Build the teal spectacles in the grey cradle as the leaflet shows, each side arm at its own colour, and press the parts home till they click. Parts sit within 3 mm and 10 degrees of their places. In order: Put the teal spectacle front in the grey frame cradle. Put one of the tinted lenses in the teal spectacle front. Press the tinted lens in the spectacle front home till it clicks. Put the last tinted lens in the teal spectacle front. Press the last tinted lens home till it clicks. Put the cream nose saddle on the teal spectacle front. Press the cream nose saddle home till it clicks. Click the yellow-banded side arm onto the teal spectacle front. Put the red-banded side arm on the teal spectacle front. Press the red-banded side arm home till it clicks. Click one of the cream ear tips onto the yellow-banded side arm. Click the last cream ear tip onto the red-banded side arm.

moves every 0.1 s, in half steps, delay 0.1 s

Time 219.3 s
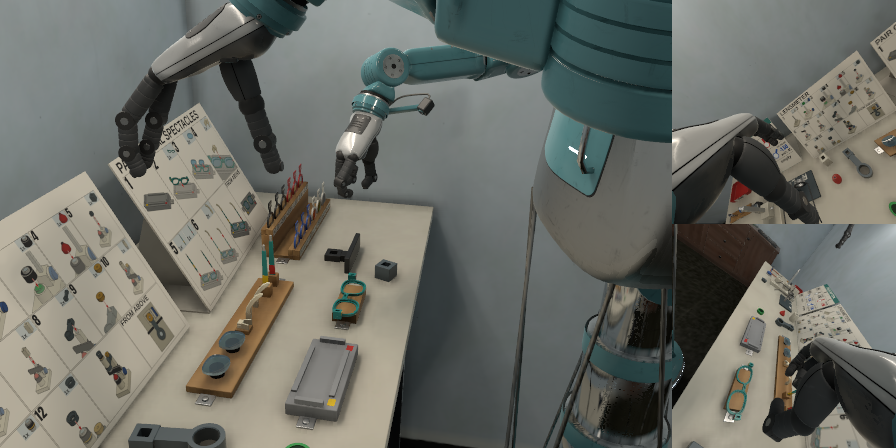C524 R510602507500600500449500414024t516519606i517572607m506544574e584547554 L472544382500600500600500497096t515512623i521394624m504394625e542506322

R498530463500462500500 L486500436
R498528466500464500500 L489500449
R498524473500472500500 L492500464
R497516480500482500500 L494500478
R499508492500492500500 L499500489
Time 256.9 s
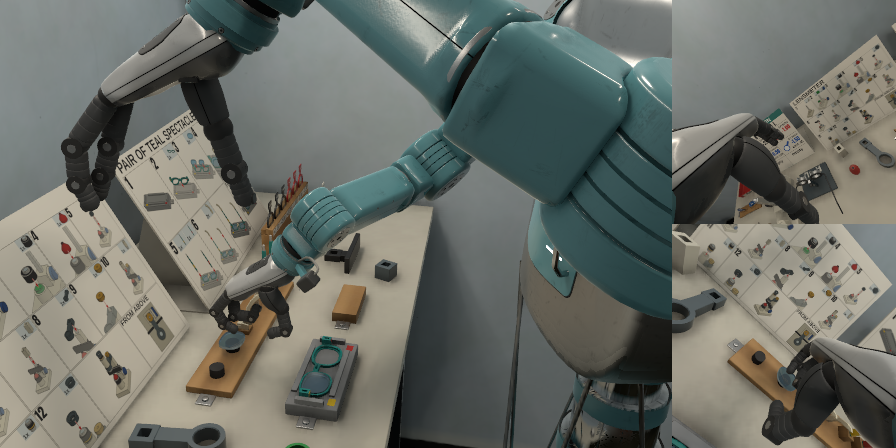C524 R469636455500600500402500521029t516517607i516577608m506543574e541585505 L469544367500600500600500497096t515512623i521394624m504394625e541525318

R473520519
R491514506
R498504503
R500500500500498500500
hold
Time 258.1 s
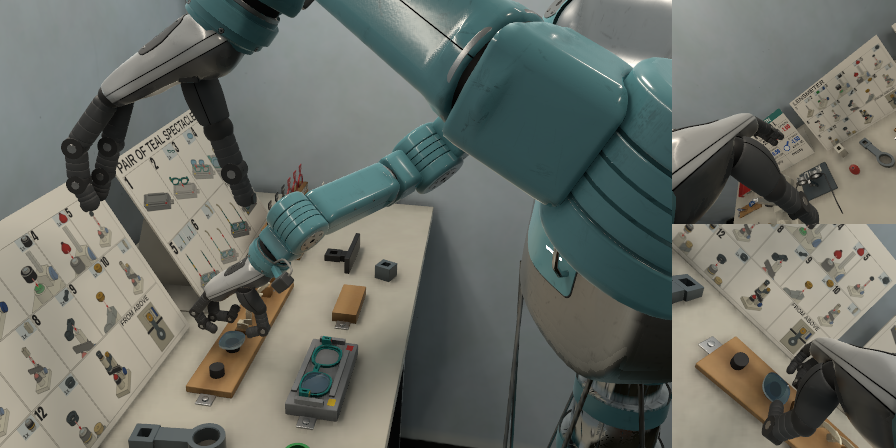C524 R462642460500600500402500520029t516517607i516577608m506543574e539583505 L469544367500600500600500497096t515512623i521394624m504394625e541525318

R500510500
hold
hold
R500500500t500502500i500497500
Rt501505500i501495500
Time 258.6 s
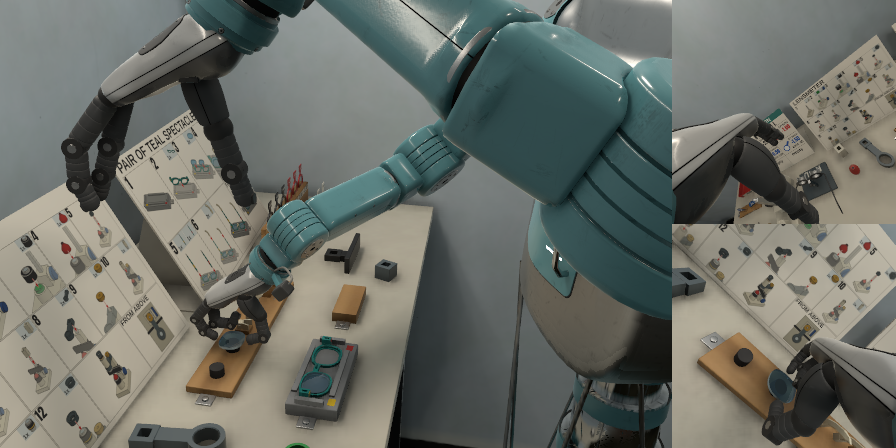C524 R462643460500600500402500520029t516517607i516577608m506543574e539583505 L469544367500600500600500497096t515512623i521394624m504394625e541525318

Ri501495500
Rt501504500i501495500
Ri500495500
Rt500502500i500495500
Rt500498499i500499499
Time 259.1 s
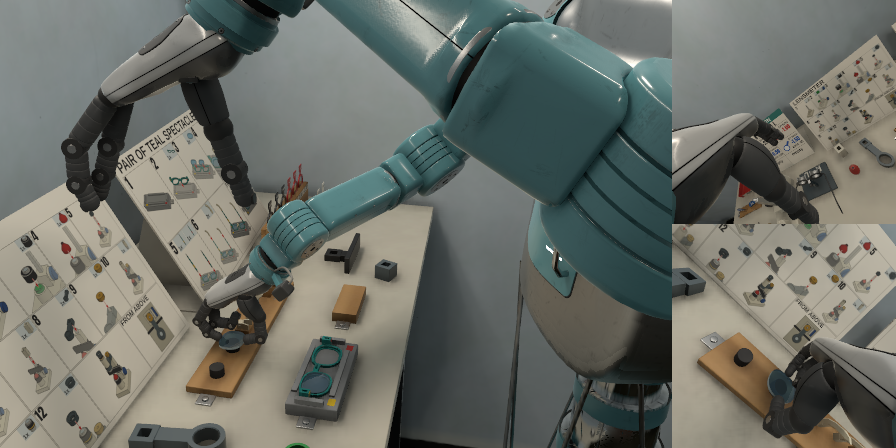C524 R462643460500600500402500520020t517522607i517570608m506543574e539583505 L469544367500600500600500497096t515512623i521394624m504394625e541525318

Rt500501499i501497498m500500498
Rt500504499i501496498m500500497
Rm500500497
Rt500505499i500495499m500500497
Rt500503499i500496499m500500497
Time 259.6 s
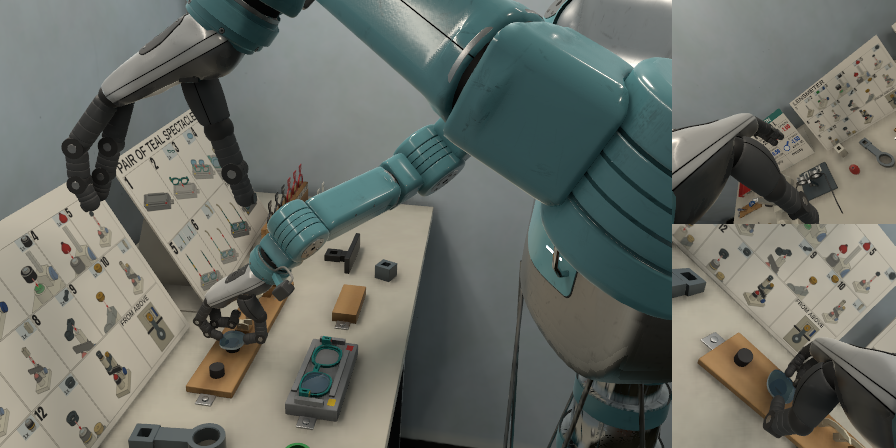C524 R462643460500600500402500520019t516522607i517569607m506543570e539583505 L469544367500600500600500497096t515512623i521394624m504394625e541525318

Rm500500497
hold
hold
R500490500
R500478500
R501466498
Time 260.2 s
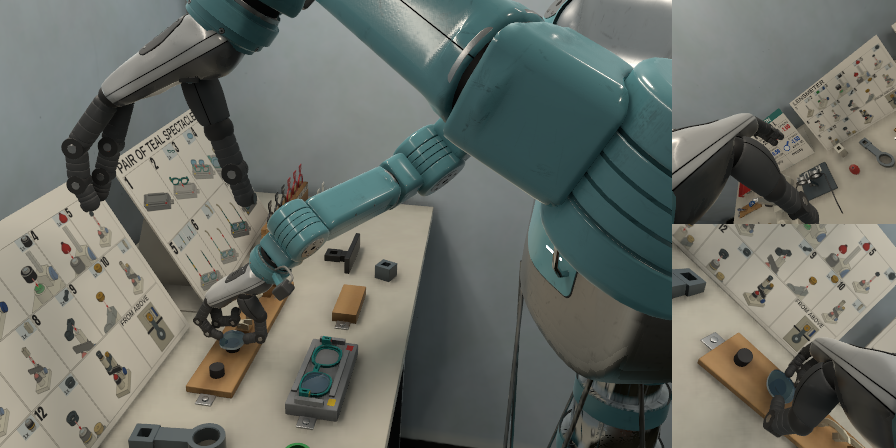C524 R462643460500600500402500520019t517523607i517569607m506543567e539583505 L469545367500600500600500497096t515512623i521394624m504394625e541525318

R508464499t500503499i501495499m500501499
R526470495t500504498m500501498
R549484489t500506498i501493498m500501497
R571494483e529520522
R587502481e536524522
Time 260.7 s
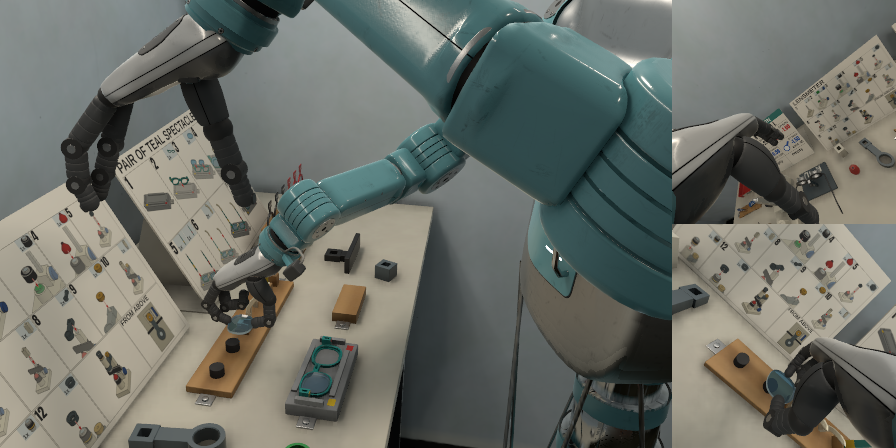C524 R469635458500600500402500520019t517523607i517569608m506544565e543586510 L469544367500600500600500497096t515512623i521394624m504394625e541525318

R596506480500500500500m500500498e543528520
R597508479e542528514
R587508481
R575512484
R550518490
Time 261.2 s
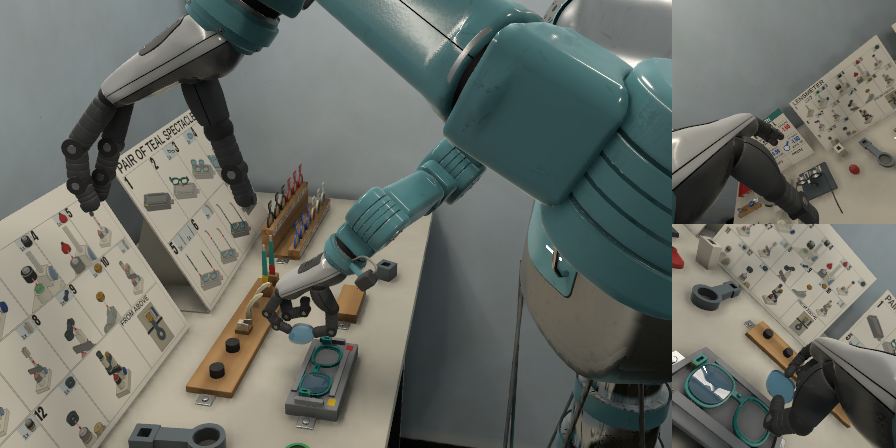C524 R493636453499600500402499520019t517523607i517569608m506545563e553592514 L469545367500600500600500497096t515512623i521394624m504394625e541525318

R526522495
R510514497
R504506498
hold
hold
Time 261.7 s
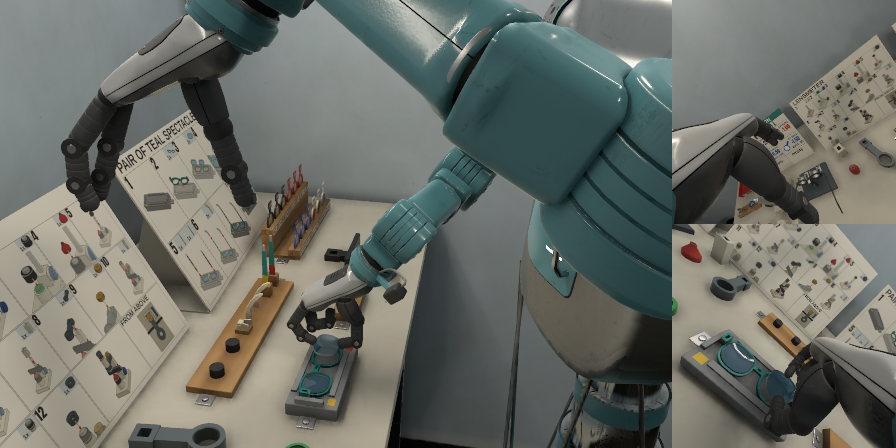C524 R498640452500600500402500520019t517523607i517569608m506545563e556594514 L469544367500600500600500497096t515512623i521394624m504394625e541525318

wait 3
R498506499
R500514497500502500500
R500518497
R501514498t500504498i501495498
R500508500t500501499i500498499
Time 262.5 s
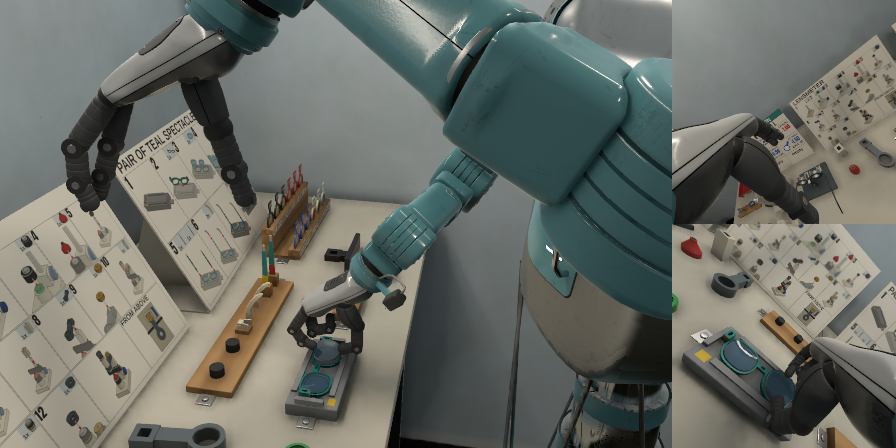C524 R498642452500600500402500521019t517523607i517569608m506545563e556594513 L469544367500600500600500497096t515512623i521394624m504394625e541525318

Rt500499500i500501500
Rt500498500i500501500
Rt500497500i500502500
Rt500497500i500503500m500500501
Ri499504500m500499505
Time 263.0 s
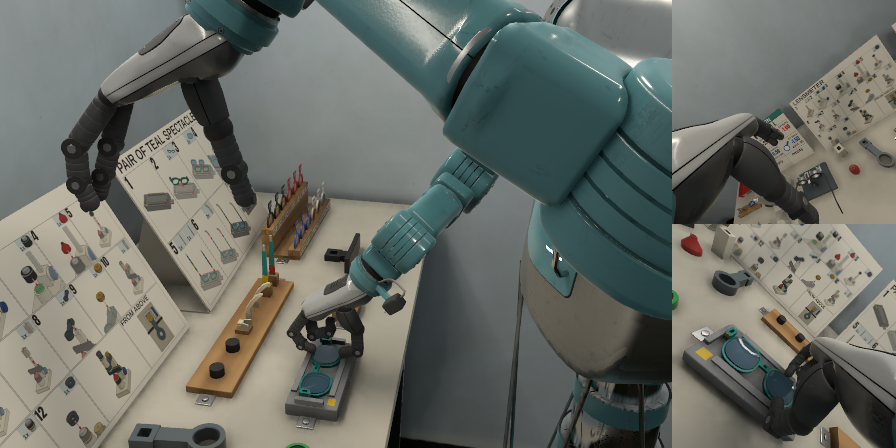C524 R498643452500600500402500521023t517520607i517571608m506545563e556594513 L469544367500600500600500497096t515512623i521394624m504394625e541525318

Rm500500506
Rm500500506
R500494500m500500506
R500490500t500503500i501497500m500499506
R500492500t500505500i501495500m500500504
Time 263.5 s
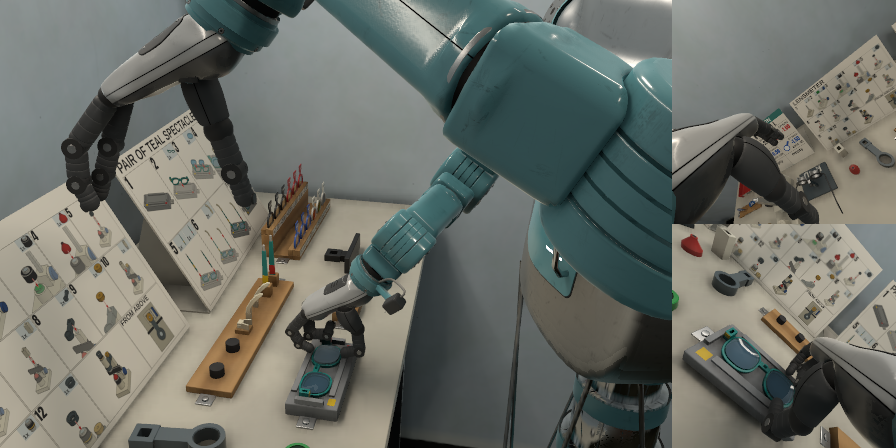C524 R498642452500600500402500521025t517519607i516574608m506544572e556594513 L469544367500600500600500497096t515512623i521394624m504394625e541525318

Ri501495500
Rt500503499i500495500
Rt500503499
hold
Rt500502500i500499500
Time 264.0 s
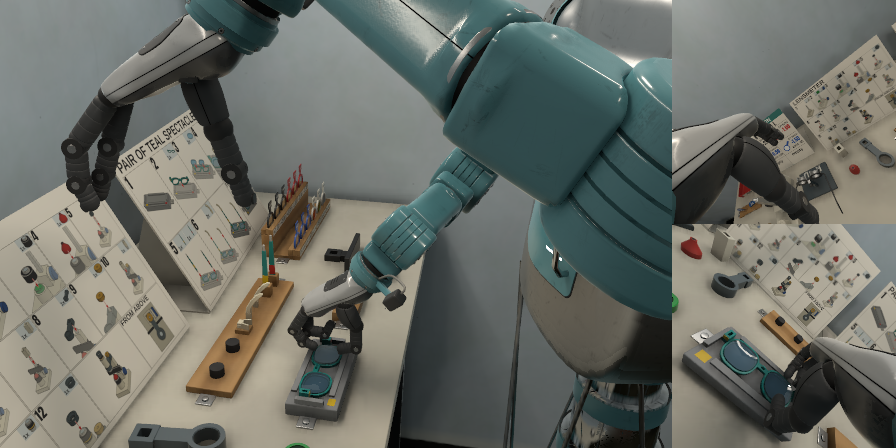C524 R498642452500600500402500521016t517525606i517567608m506544575e556594513 L469544367500600500600500497096t515512623i521394624m504394625e541525318

Rt500499500i500498499
Rt500501499i500496498m500500498
Rt500499500i500499500m500500499
Rt500502500i500498500
Rt501502501i500502501m500500501
hold
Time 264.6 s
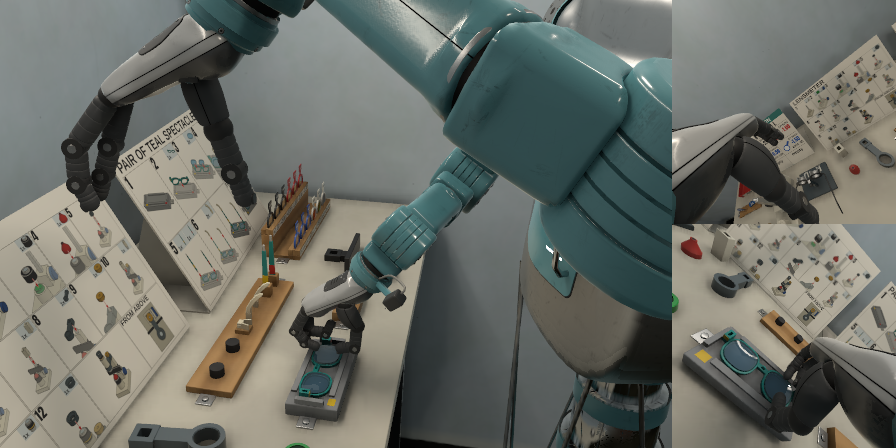C524 R498642452500600500402500521012t517527606i518564607m506544573e556594513 L469544367500600500600500497096t515512623i521394624m504394625e541525318

hold
hold
R500504500
R500508500
R500510500
R500510500
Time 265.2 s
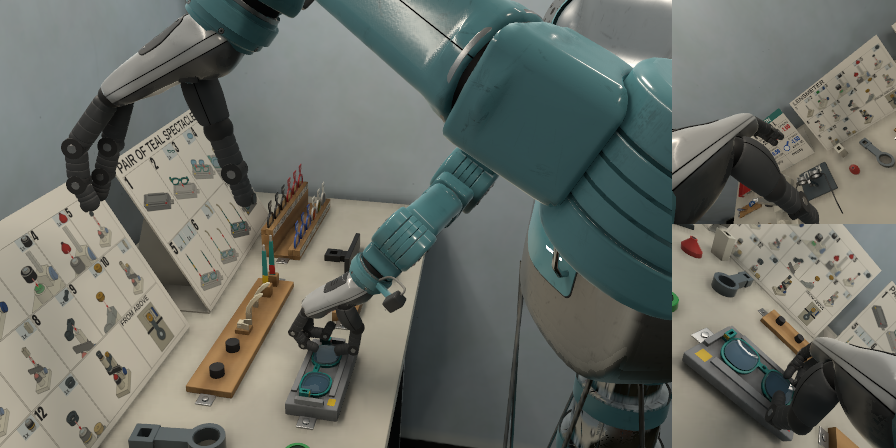C524 R498643452500600500402500521012t518528607i518566608m506544574e556594513 L469544367500600500600500497096t515512623i521394624m504394625e541525318

R500512500
R500516500
R502520501i499500501
R502522501
R500522503
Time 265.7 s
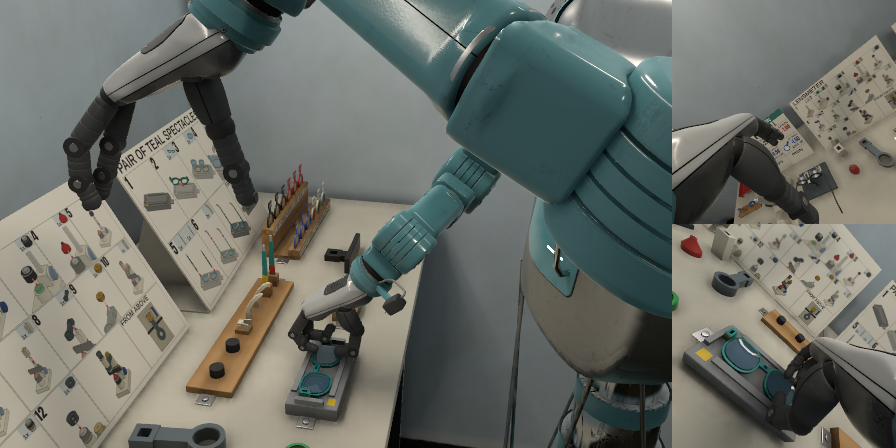C524 R498643452499600499402499521012t517528606i518566607m506544574e557595512 L470544367500600500600500497096t515512623i521394624m504394625e541525318

hold
Ri499500502
hold
Ri499501503
R502514501t500497502i499504503
R502498501e493496502
R502478501t500496502i499505503e489492504
R499454502e486490505
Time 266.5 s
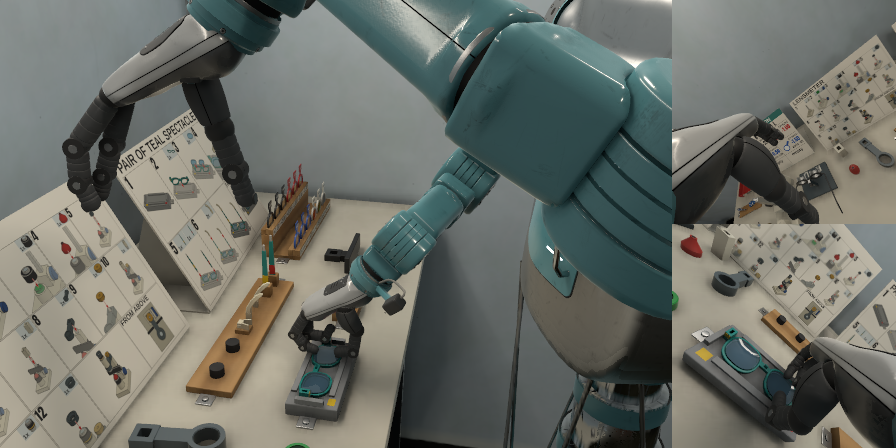C524 R498643452500600500402500521014t517527606i517566608m506544574e556594513 L469545367500600500600500497096t515512623i521394624m504394625e541525318

R500444500t500500499i500500499
R500450500i500498498
R500466500
R500484500
hold
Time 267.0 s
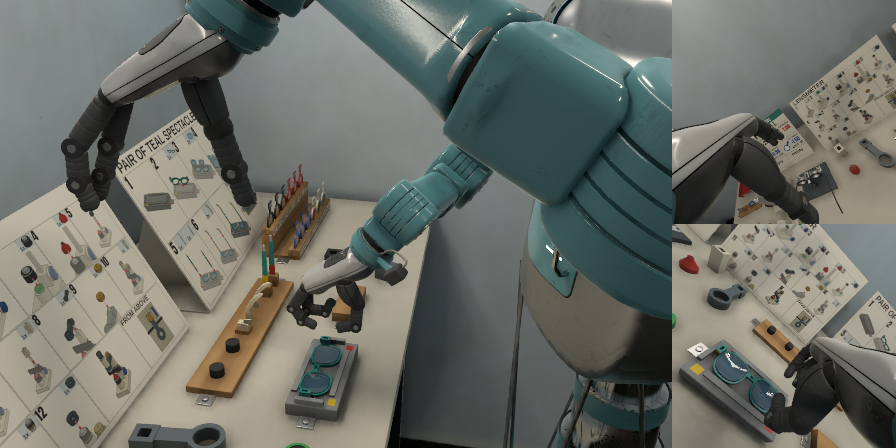C524 R498632452500600500402500521016t517525606i517568608m506544574e554593513 L469544367500600500600500497096t515512623i521394624m504394625e541525318

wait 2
Rt500500501i500501502
Rt501495508i499508510
Rt502481517i498522517
Rt499469515i499530513
Rt499471508i500523505
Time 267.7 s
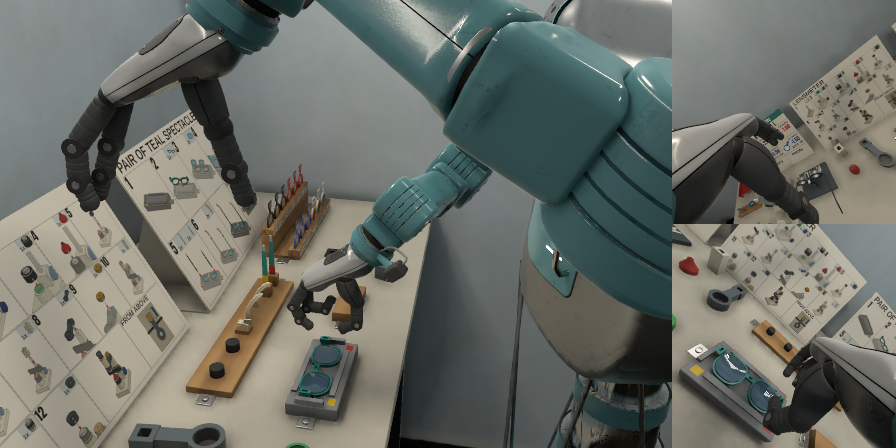C524 R498631452500600500402500521028t518518616i515579620m506544574e553592513 L469544367500600500600500497096t515512623i521394624m504394625e541525318

Rt498481500i501512499
Rt498492499i500506499
Rt498497499
hold
hold
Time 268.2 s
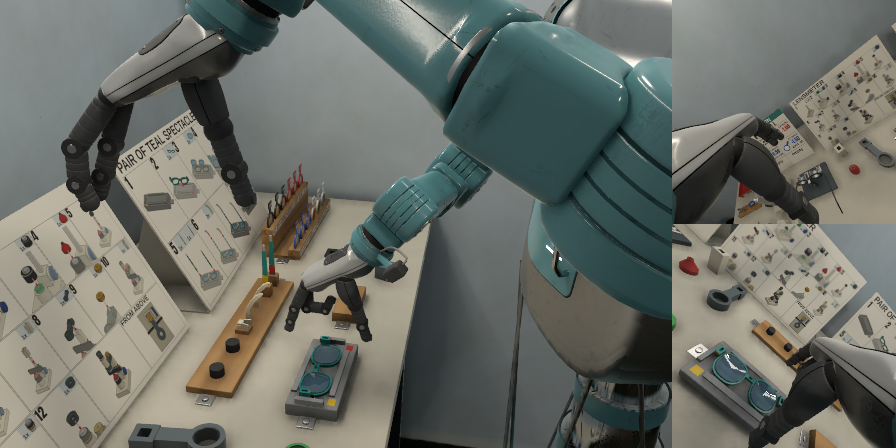C524 R498631452500600500402500521072t515488623i515605624m506544574e553592513 L469544367500600500600500497096t515512623i521394624m504394625e541525318

hold
hold
R495500504500494500500t500503501i500494501
R490500507500486500500t500509502i500487502
R481500511499476502500t500513501i500483501
R476500515499470502500t500512501i500486501
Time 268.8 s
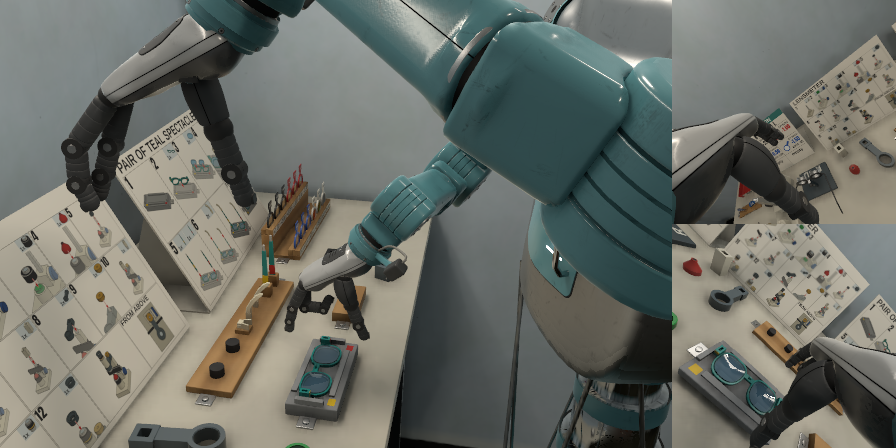C524 R497632453500600500401500514062t515493624i515596625m506544574e553591517 L469544367500600500600500497096t515512623i521394624m504394625e541525318

R472500517499466502500t500507499i500488500
R472502517499464502500t500506499i500488500
R471502518499462502500t500509500i500489500e486470545
R471500518499462502500t500510500i500488500e484466543
R469500517497462500500t500510500i500488500
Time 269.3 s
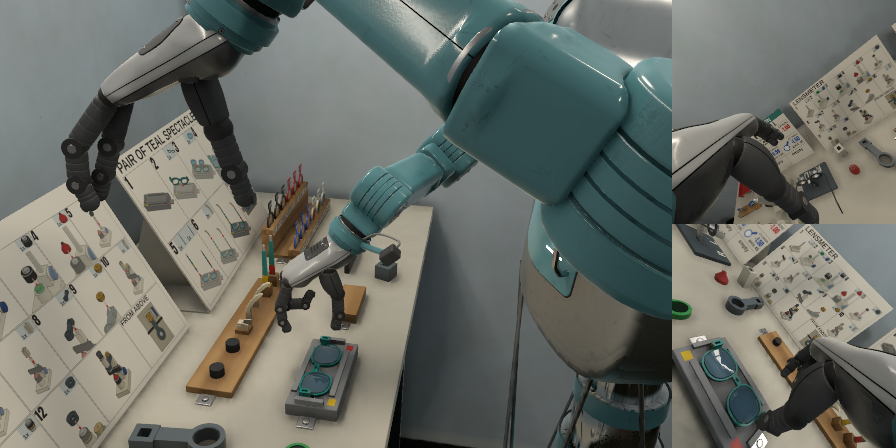C524 R490632457499600499401499485038t515507625i515577626m506544574e550586526 L469544367500600500600500497096t515512623i521394624m504394625e541525318

R469500517497462500500t500509500i500489500
R472500517499462502500t500509500i500494500
R472500517499462502500t500511500i500496500
R471502518499462502500t500512500
R471500518497464500500t500503499i500496499
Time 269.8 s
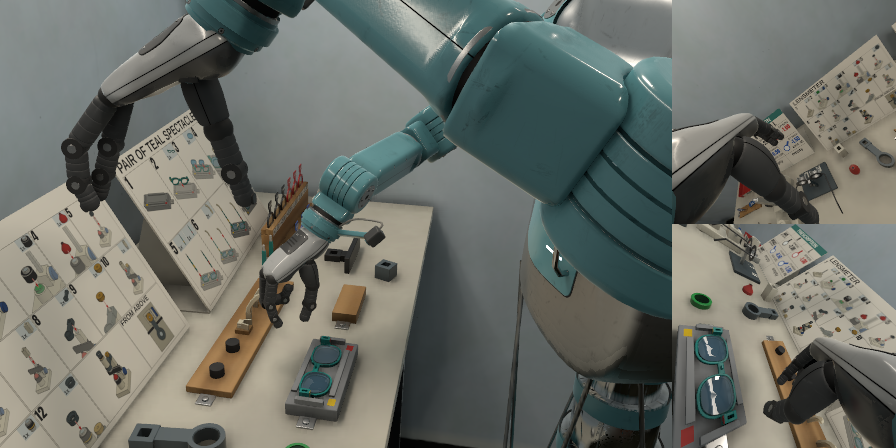C524 R483632461498600498412498452017t515522625i515563626m506544574e546578534 L469544367500600500600500497096t515512623i521394624m504394625e541525318

R471500518497464500500t501505498i501493498m500500498
R469500517499462502500t500501500i500501500m499500500
R471502518499462502500t500505500i500499500m499500500
R471500518499462502500t500507499i500496499m500500498
R469500517499462502500t500502500i500503500m500500501
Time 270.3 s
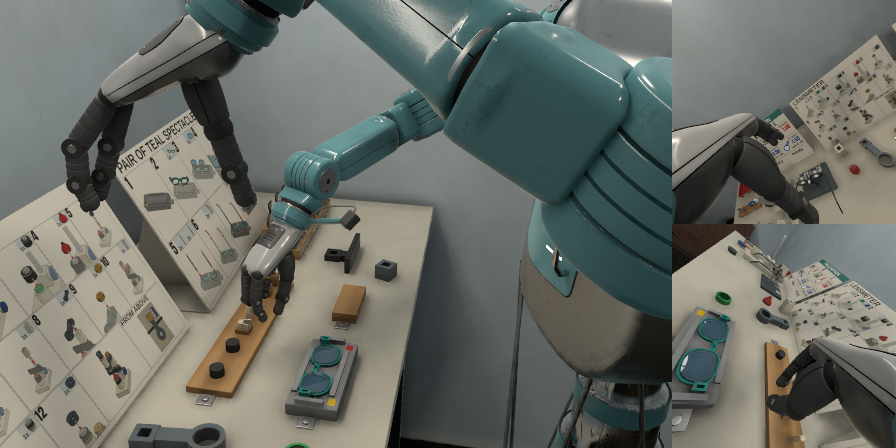C524 R475632466498600496434496425007t515530624i516560625m506544574e540569536 L469544367500600500600500497096t515512623i521394624m504394625e541525318

R469500517499462502500
R469502517499462502500i499505501m500500502
R472504517499462502500
R473506515499464502500
R476510512499468502500
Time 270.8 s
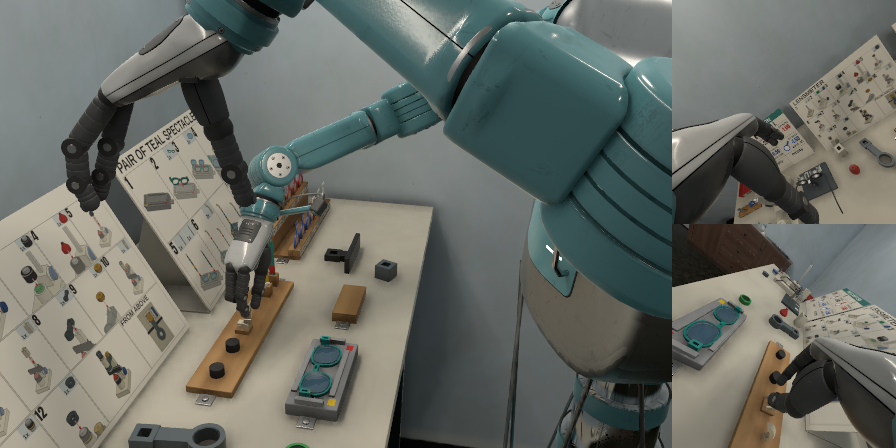C524 R466633471499600494465494406006t515532624i515562625m506544575e533567526 L469544367500600500600500497096t515512623i521394624m504394625e541525318

R483514509500478503500
R491516506500486503500
R495510504
hold
hold
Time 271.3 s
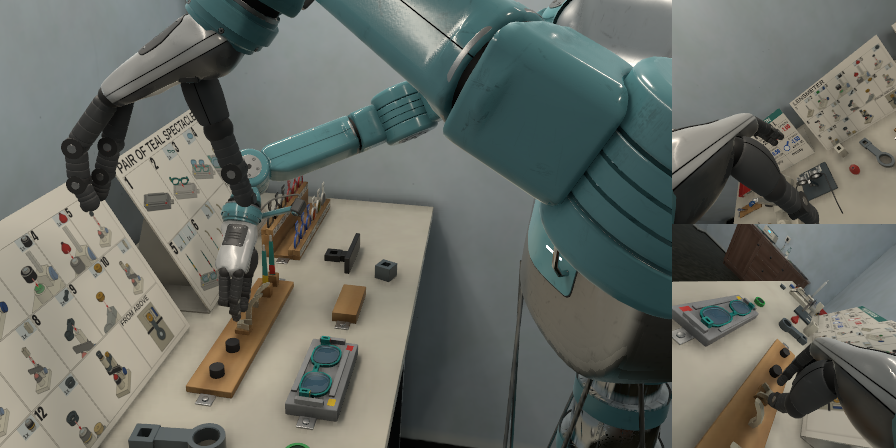C524 R463636472498600493480493402006t515532624i515562625m506544575e530567519 L469544367500600500600500497096t515512623i521394624m504394625e541525318

hold
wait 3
R500510500
R502518501
R501522498
R501520498500498500500
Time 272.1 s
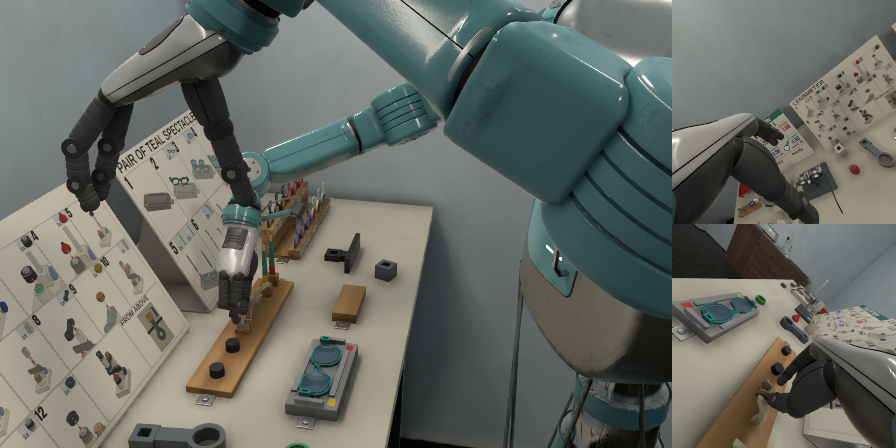C524 R463638473498600493480493402006t515532624i515562625m506544575e529568517 L469544367500600500600500497096t515512623i521394624m504394625e541525318

R501514498
hold
hold
Rt500502500i500498500
Rt500505500i501495500
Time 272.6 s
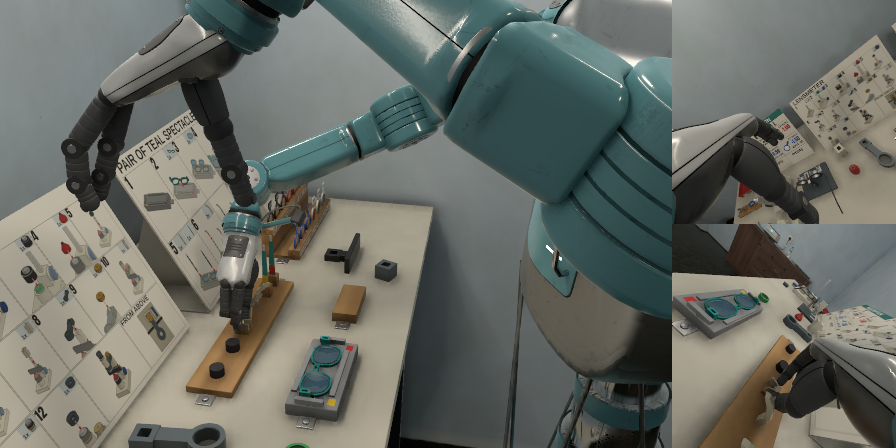C524 R463640472498600493481493402006t515532624i515562625m506544575e529568515 L469544367500600500600500497096t515512623i521394624m504394625e541525318

hold
Rt500504500i501495500
Rt500503499i500497499m500500499
Rt501508497i501492497m500500497
Rt501512495i502488495
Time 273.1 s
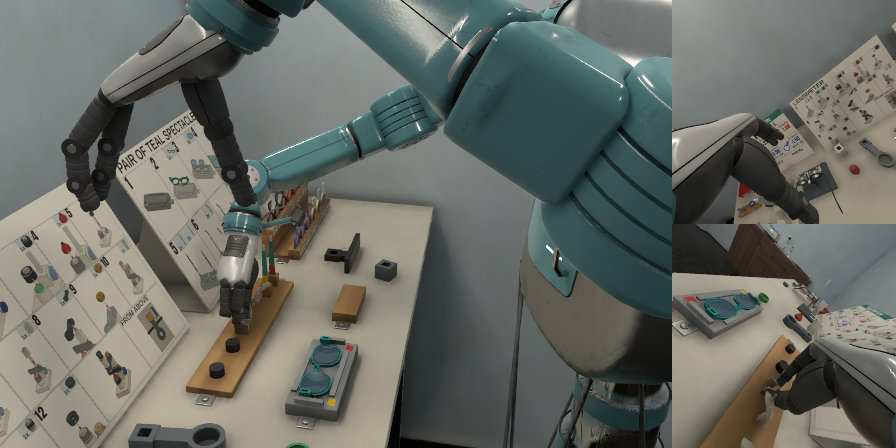C524 R463640472498600493481493402001t515535624i516558625m506544573e529568515 L469544367500600500600500497096t515512623i521394624m504394625e541525318

Rt501513496m500500497
R500500500i502488496m500500497
Rm500500497
Rm500500497
hold
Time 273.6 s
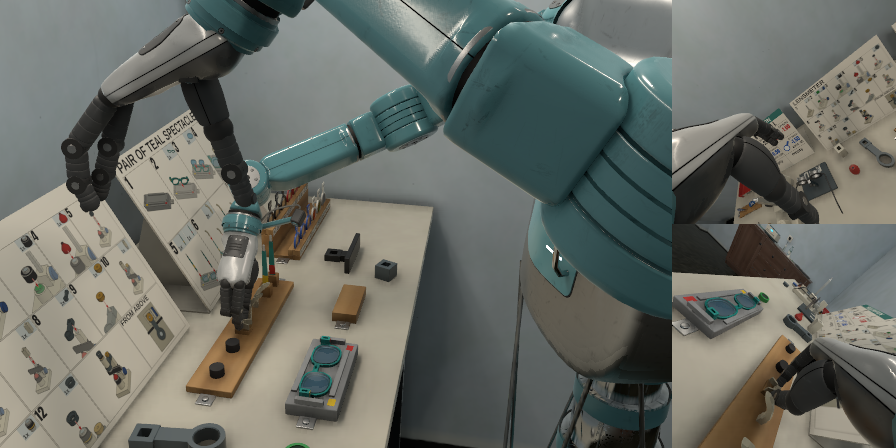C524 R463640472498600493481493402000t515536624i516558625m506544569e529568515 L469544367500600500600500497096t515512623i521394624m504394625e541525318

Rm500500497
hold
R500492500m500500497
R500476500
R501464498m500500497
R506460495e502484534
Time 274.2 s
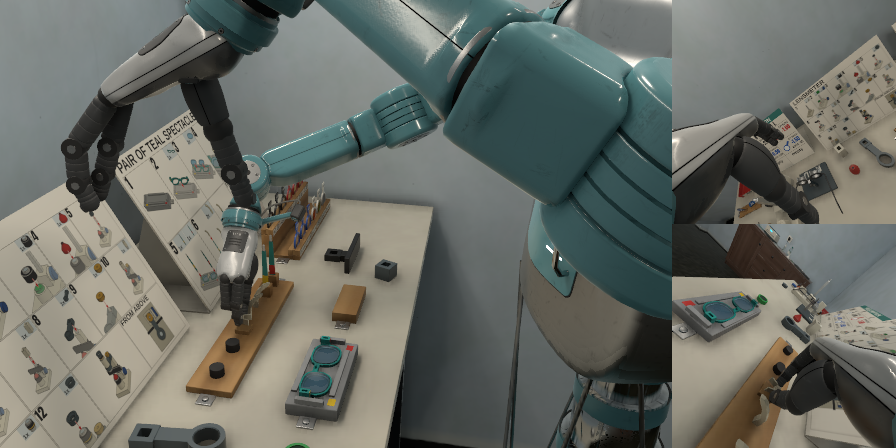C524 R463636472498600493481493402000t515536624i516558625m506544564e530567518 L469544367500600500600500497096t515512623i521394624m504394625e541525318

R518466483e506488538
R536480467e515498539
R556492450498502499500
R571498436
R579502430
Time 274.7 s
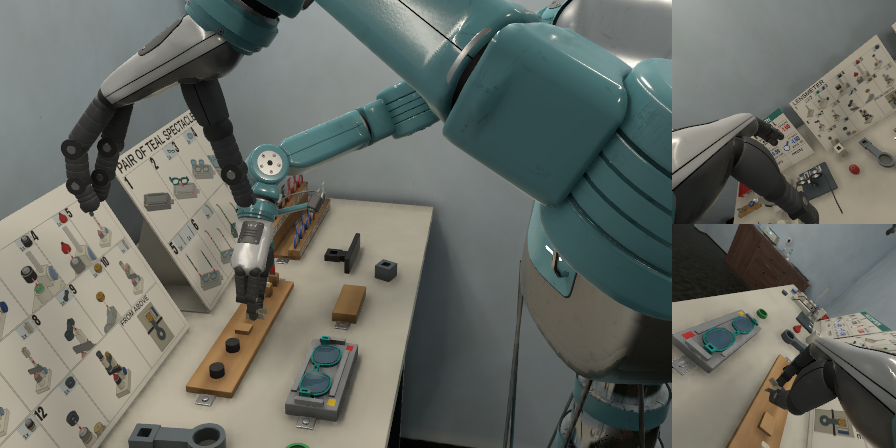C524 R472631464498600493480493402000t515536624i516558625m506544563e532566527 L469545367500600500600500497096t515512623i521394624m504394625e541525318

R580504428500502500500
R576504430
R569508437
R553514450e503510492
R533520470498500499500t502512496m500501500
